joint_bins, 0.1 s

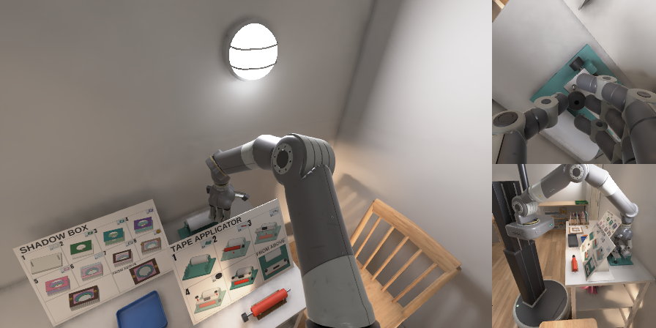R joints -3 56 29 81 -47 59 -137, 660 235 128, 0 0 -100, -95 32 0, 19, tips 0 -19 175, 30 11 175, 0 23 179, -30 11 175. Torso joints 857. Base. Camera 25 156 937, 77 -1 -64, -1 -100 0

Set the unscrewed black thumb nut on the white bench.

128 129 127 127 129 129 130 8 128 128 128 128 128 128 128 128 128 128 128 128 128 128 128 128
